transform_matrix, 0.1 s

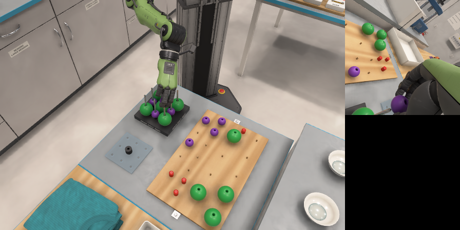R 461 -401 144, 6 -32 -94, 96 -25 15, 22, tips 14 29 124, 25 67 125, 6 66 125, -10 42 56. Base. Camera 1054 -571 843, -59 20 -79, 33 94 0
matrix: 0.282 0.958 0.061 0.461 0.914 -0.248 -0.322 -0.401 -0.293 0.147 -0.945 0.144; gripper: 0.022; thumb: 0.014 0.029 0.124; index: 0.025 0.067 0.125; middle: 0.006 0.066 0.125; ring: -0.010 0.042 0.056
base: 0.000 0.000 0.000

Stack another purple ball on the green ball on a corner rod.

matrix: 0.270 0.961 0.054 0.458 0.914 -0.239 -0.327 -0.401 -0.301 0.138 -0.944 0.137; gripper: 0.008; thumb: 0.016 0.044 0.119; index: 0.023 0.057 0.122; middle: 0.006 0.059 0.123
